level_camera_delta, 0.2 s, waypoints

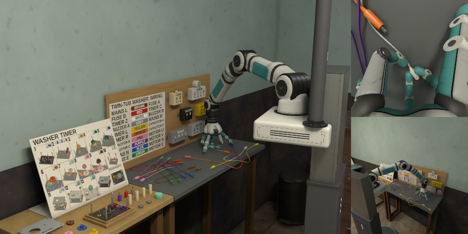R 214 720 2352, 5 100 -5, -68 7 73, 21, tips 0 -18 132, 112 -36 130, 11 14 132, -11 14 133, -114 -37 128. Base. Camera 721, 0 22 97, 100 0 0

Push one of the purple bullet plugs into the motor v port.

R500501500500500500528t500484500i501500499m500516496r499514496l501501501 B500501500
